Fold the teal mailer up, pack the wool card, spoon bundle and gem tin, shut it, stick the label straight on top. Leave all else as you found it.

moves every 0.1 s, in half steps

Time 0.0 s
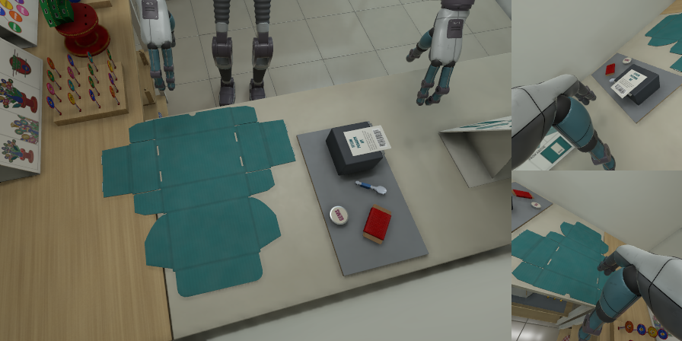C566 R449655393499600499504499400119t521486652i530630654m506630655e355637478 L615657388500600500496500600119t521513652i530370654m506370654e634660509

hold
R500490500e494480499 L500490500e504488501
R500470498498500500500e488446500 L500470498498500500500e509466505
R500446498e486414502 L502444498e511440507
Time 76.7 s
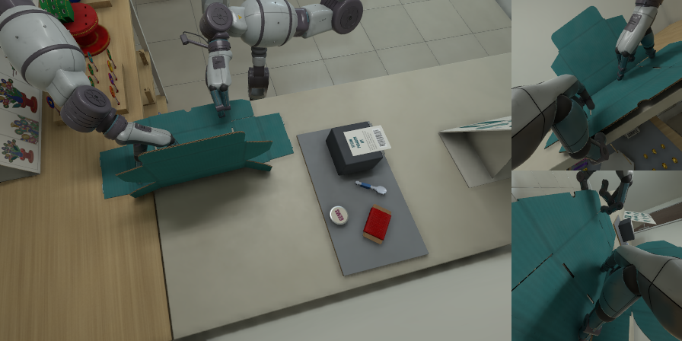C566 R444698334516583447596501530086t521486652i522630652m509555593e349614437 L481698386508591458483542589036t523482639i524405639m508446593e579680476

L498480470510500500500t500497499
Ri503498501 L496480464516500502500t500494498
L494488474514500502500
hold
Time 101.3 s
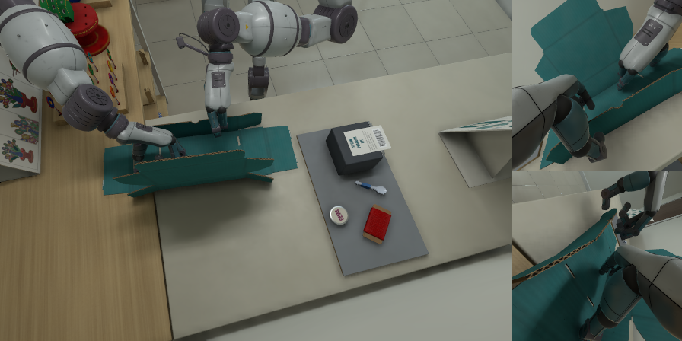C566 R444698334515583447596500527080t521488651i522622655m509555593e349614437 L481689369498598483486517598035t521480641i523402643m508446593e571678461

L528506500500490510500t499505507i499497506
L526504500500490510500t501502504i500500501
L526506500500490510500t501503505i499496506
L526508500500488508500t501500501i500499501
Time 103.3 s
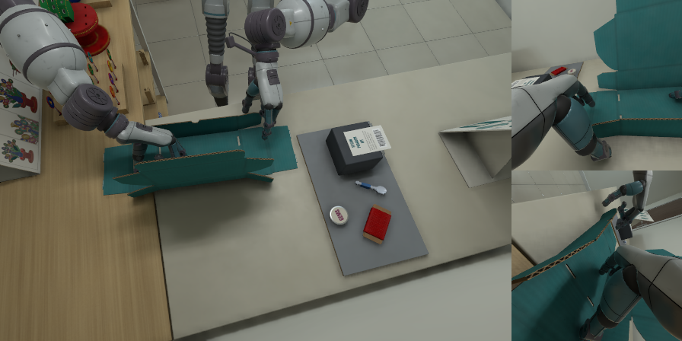C566 R444698334515583446596500526080t520488651i522622655m509555593e349614437 L509690372473593475448508585062t521498654i521386655m508446593e586680487

L526506500500490510500t500505500i500496500e514496522
L526506498500490508500t500506500i500494500
L516506498t500509499i500491499
L506504498t500510498i501491498
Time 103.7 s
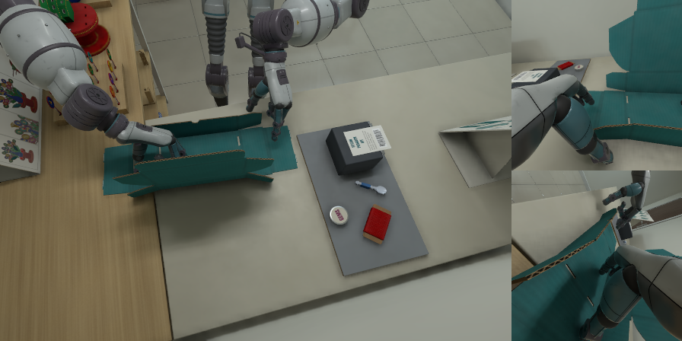C566 R444698334515583446596500526080t520488651i522622655m509555593e349614437 L513691373469591472442505581073t521506653i521378655m508446593e588679491

Li501493499
hold
Lt500502500
hold
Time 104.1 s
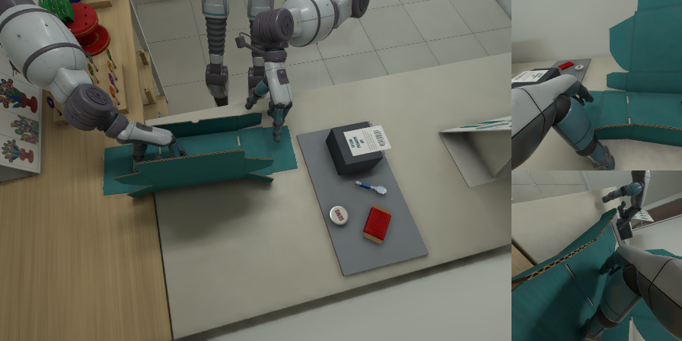C566 R444698334515583446596500526080t520488651i522622655m509555593e349614437 L514691373470591472442505581084t521513652i522372653m508446593e588679491

L498506496
hold
L498506496
hold
hold
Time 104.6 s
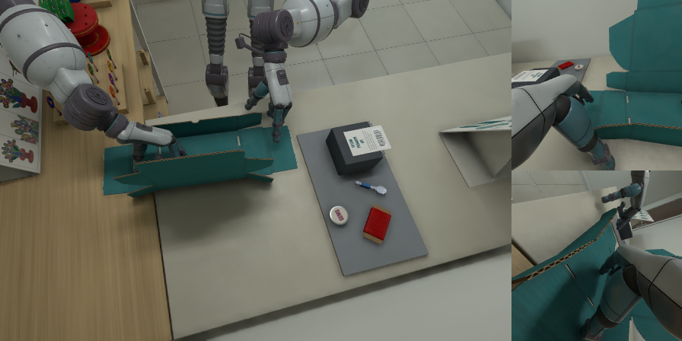C566 R444698334515583446596499526080t520488651i522622655m509555593e349614437 L513691373470591472442505581084t521513652i522372653m508446593e588679491

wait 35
Ri507490503
hold
hold
hold
Ri506491502
hold
hold
hold
hold
hold
hold
hold
hold
hold
hold
hold
hold
hold
hold
hold
hold
hold
hold
hold
hold
hold
hold
hold
hold
hold
hold
hold
hold
hold
hold
hold
hold
hold
L506504470502498500500
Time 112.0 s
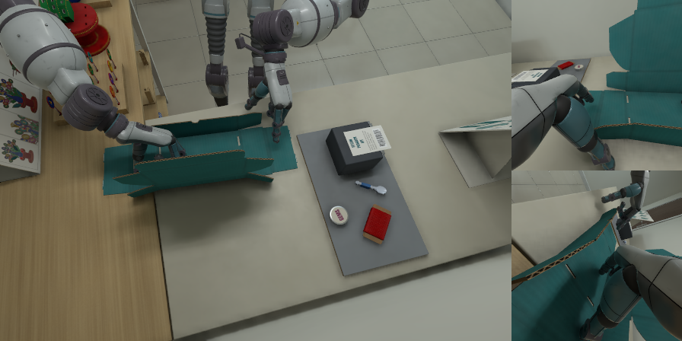C566 R444698334515583446596499526080t520488651i522622655m509555593e349614437 L513691373470591472442505581084t521513652i522372653m508446593e588679491

L515506442502496500500
L519504424e495496450
L519506428502494498500e491496450
L507506440502482496500e461506453
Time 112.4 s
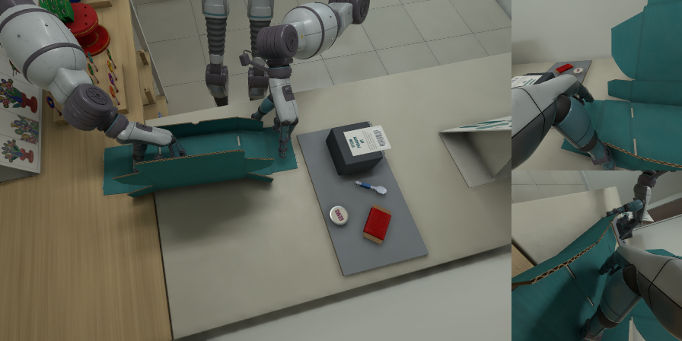C566 R444698334515583446596499526080t520488651i522622655m509555593e349614437 L518692359471592472438504579084t521514652i522372653m508446593e586679482

L489506454504470494500e427516457
L472506464506464494500
L462506469506464494500t503499500
L448506479506468494500
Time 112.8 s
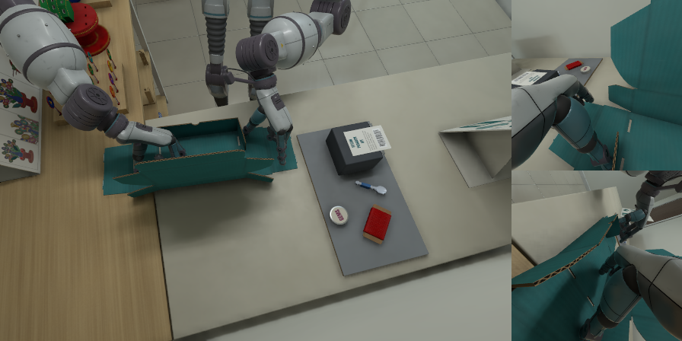C566 R444698334515583446596499526080t520488651i522622655m509555593e349614437 L513693352481594470422504562083t519512652i522372653m508446593e570682473

L442506485504478494500
L476506486496500500500t503501500
L526504482490522508500t503502500e566494517
L556502479488534512500e610486527
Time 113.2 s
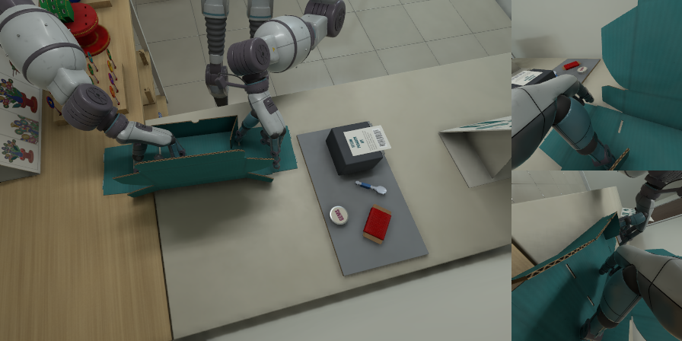C566 R444698334515583446597500526080t520488651i522622654m509555593e349614437 L512693349478592468424504565083t523513652i522372653m508446593e566682471

L552500473486536514500t501502500e612478526
L528502464488538514500t499501500
L507506456490538514500t498500500
L495506458492540514500
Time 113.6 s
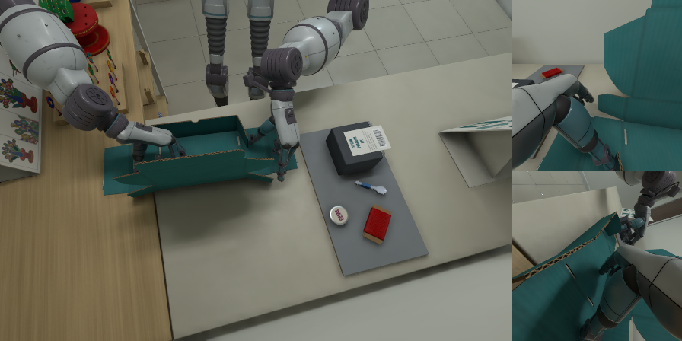C566 R444698334515583446596499526080t520488651i522622655m509555593e349614437 L516693342463588469444505582084t522514652i522372653m508446593e584678473

L492506470494540514500
L490504496496540510500e574464491
L486500518496540508500t500498500i500501500
L482500524498530504500t500498501i501505502m500500499
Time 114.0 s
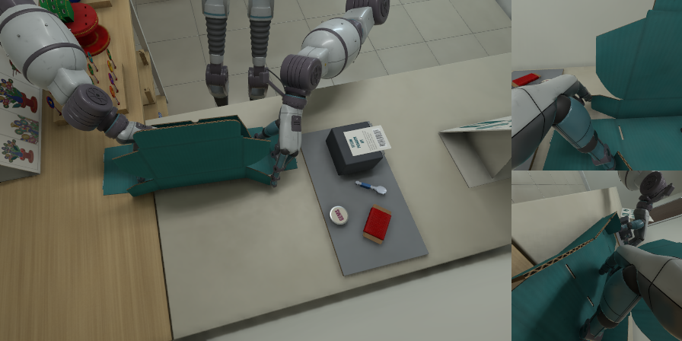C566 R444698334515583446596499526080t520488651i522622655m509555593e349614437 L514693342451584478467505594085t522512652i520368652m508446593e598671471

L478504522500520502500t500492502i502512504m500500497
L474508518t500484504i502521506m500501496
L474510516t500488503i504521507m500500496
L474514516t500498501i504516506m500500496
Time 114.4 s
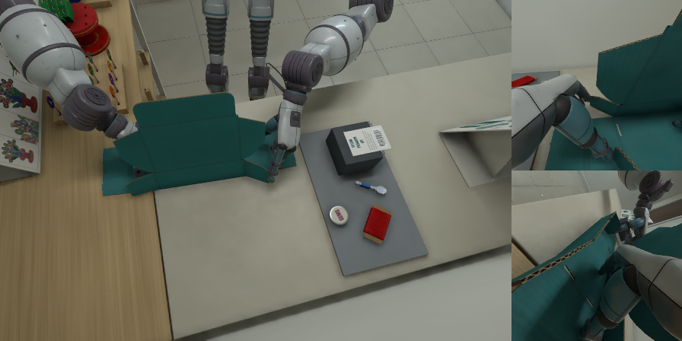C566 R444698335517583447596499528079t520488651i523619655m509555593e349614437 L513692345451584478469507595071t522499656i517369651m508446589e601670472

L472516518504504500500t500506498i504511504
Ri505493502 L472514516t500507498i504508503
L486502506t500499500i501503501
L488502506502502500500t500496501i500504501m500499501
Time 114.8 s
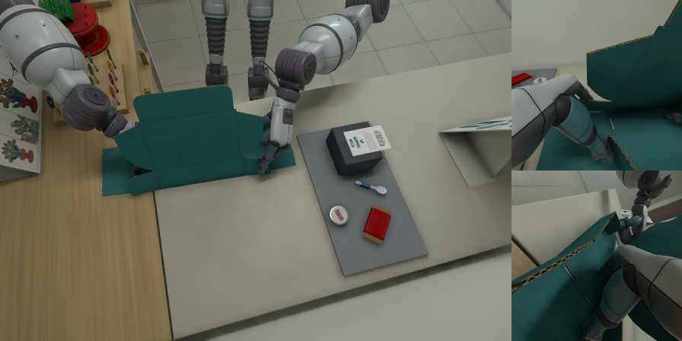C566 R444698335516583447596499527078t520489651i523620655m509555593e349614438 L508693348450584480471506595069t521504654i521382656m508446586e599671474

L488504508t500495501i500504501
Ri505493502 L488504510t500496501i500505501m500499500
L488506510500500498500t500496501i500507501
L486506508500498498500t500496501i500508501
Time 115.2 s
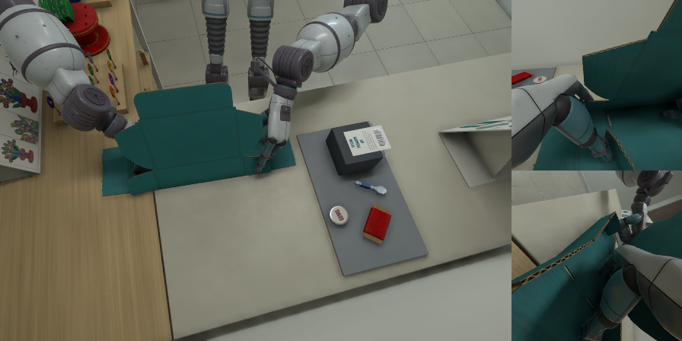C566 R444698335516583447596499528078t520488651i523619656m509555593e349614438 L507693351451585479470506595064t521499656i521382656m509446586e598672475

Ri504494501 L482506508502500498500t500496500i500508501
Ri504495501 L466510504502508494500t501496500i501509501m500500499
Ri504496501 L448514497502518488500t500496500i501511502
L428518493504520484500t501496500i502514502e473498444
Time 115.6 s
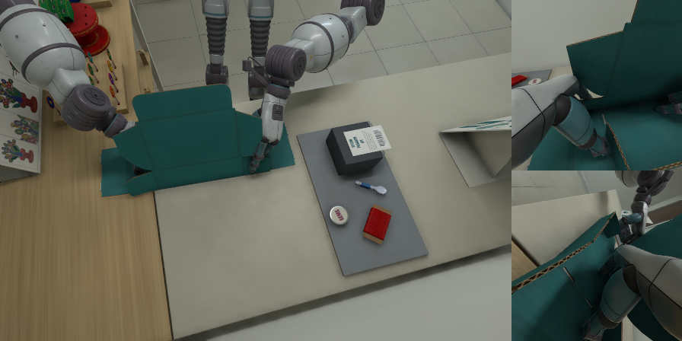C566 R444698335517583447596498528077t520489651i522617656m509555593e349615438 L502694351454587481475508597060t521494656i521380655m509446584e595673473

L420520493506518480500t500495500i501516502m500499500e459500437
L440516495506512484500t501495500i502518502e465502454
Ri504499501 Lt501495500i502518502m500499499e482500476
L484510504504504496500t501495500i503519502
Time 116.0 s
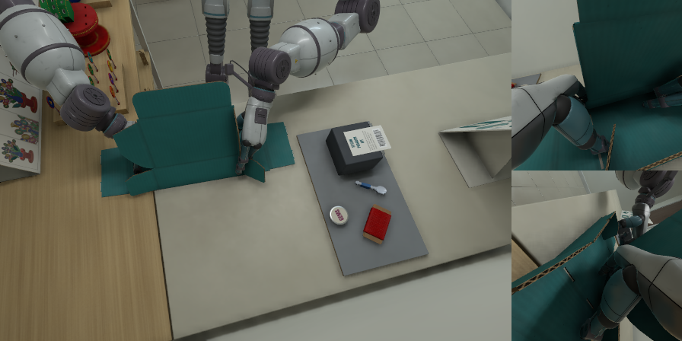C566 R444698335517583447596499528077t520489651i522618656m509555593e349614438 L494695350460590484480508598053t521487656i519382655m509445584e589673465

Lt501495500i503520502m500500499
Ri504500500 L486510502t501495500i503521502m500500499
Lt501495499i504523501
Ri504501500 Lt501495499i504523501m500500499
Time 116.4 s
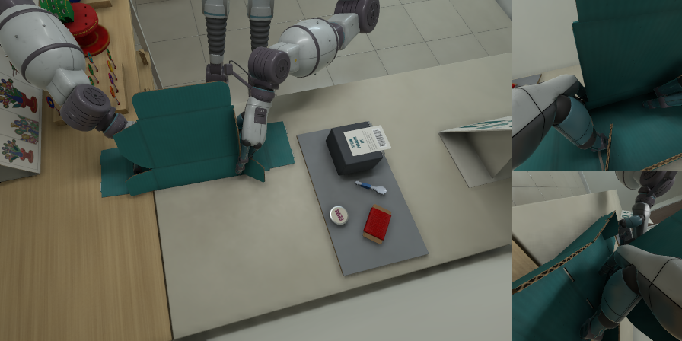C566 R444698335517583447596499528078t520489651i522619655m509555593e349615438 L494695350460590484479508597045t522481655i519385655m509445582e589673465

L466512500506506490500t501495499i504525501
L440514497508504482500t501493499i504526500m500499499
L430514497508504480500t501494498i504527498m500499498
L440516499510506482500t500499499i503519499
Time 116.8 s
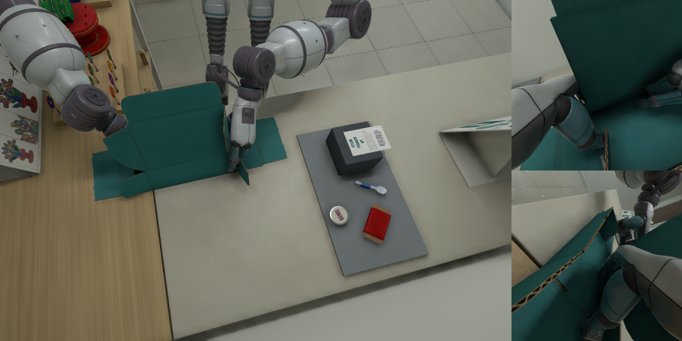C566 R444698334517583447596499528078t520488651i522618656m509555593e349615438 L488695348469594484478509597033t522473654i520394655m510446579e582675460

L452516497510508486500t500506500i503512500m499499502
Ri505503500 L454516499510508486500t499517501i501500501m499500505
L440516495510506482500t499524500i501491500m499500511e449494451
L422512491510506476500t500521499i501490500m499500510
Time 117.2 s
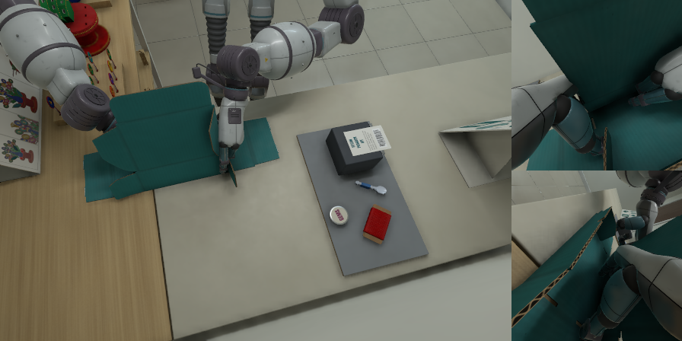C566 R444698334516583446596499527077t521488651i521616656m509555593e349615438 L481696348477597487479508597055t521492654i521387655m509447585e575675455

Ri506505500 L436476489510506480500t501517498i501492499m499499509
Rt504505501i507506499 L466430496t501511498m499499507
L494388498506506490500m499499507e485470440
L506378502t501500500i500501500m499499505e493466438
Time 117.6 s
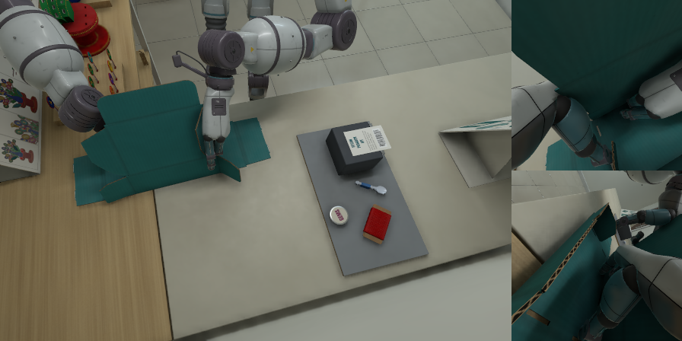C566 R443698334517583446596498527083t521486650i522624654m509555593e348615438 L476681348482598492481505598071t521505652i521381654m508446594e567672445

Ri506499501 L542414505502508492500t500497501i500503501m500499501
Ri506497502 L576454511500512494500t500485502i500513502m500500497
Ri506495502 L584484513498522496500t501474502i502525502m500501496
L570496509498532496500t501465499i503534499m500501496
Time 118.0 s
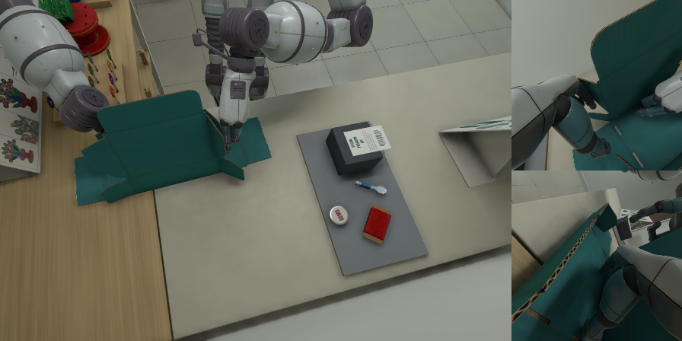C566 R443698334516583447596498527083t521487651i522624654m509555593e349615438 L490671351484598492492507599043t522486654i522399656m508446592e578668444

Ri506494502 L556504505496540496500t502471497i503528497m500501496
L552504503496540496500t499508499i498491498m500499502e598462515
Ri506493502 L552506507496540496500t499517498i498484493m500499503
Ri506492502 L546502505496536498500t499514492i498486492
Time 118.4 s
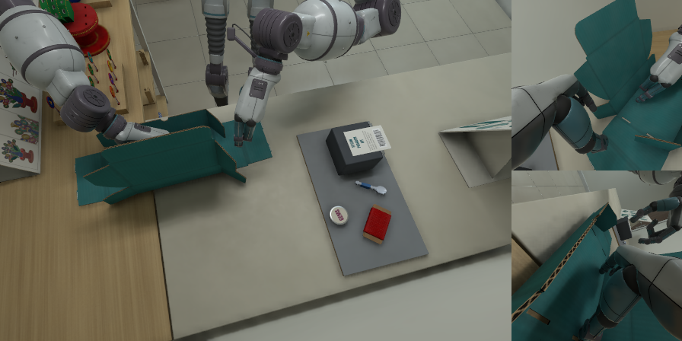C566 R444698334516583447596498527083t521487651i522624654m509555593e349614438 L500671353486599493521510597039t522483652i522402651m508446593e597661447

Ri505491503 L528504500498522500500i500498492
L510504496i501502492
Ri505490503 Lt501498494i501503493
R498504496500500500500 L498502496500500500500t501494496i500503500
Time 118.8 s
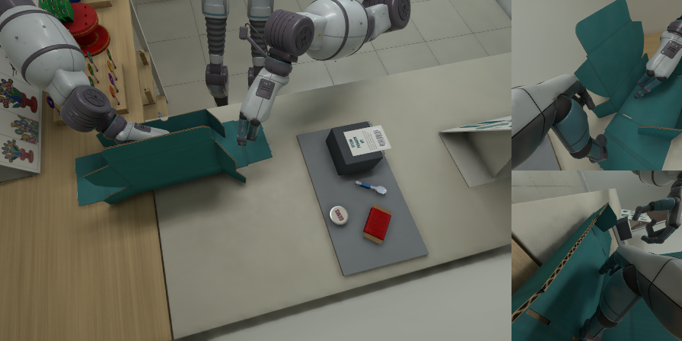C566 R444698334517583447596498527082t521486651i522623655m509555593e349615438 L502671353486599493527511596036t523482643i523405640m508446593e603658449

Lt501485494i501511499m500500497
Lt502478493i503519496m500501496
Ri502495501 Lt502480493i503520493
Lt502488496i502511496m500500496
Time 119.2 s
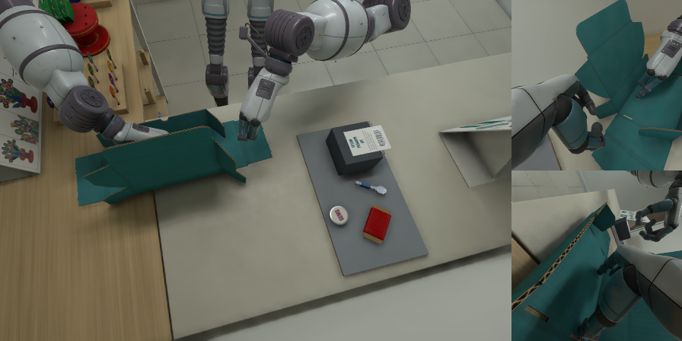C566 R443697334517583447596497527079t524488651i526620656m509555593e349615438 L502671353486599493527511596004t524460635i526424637m508446589e603658449

R502510502i500496501 Lt500510498i499490498m500500503
Ri500497500 Lt500517499i498484498m500500503
Lt499518502i498483502m500500503
Ri499498500 Lt499511504i498490504m500499502
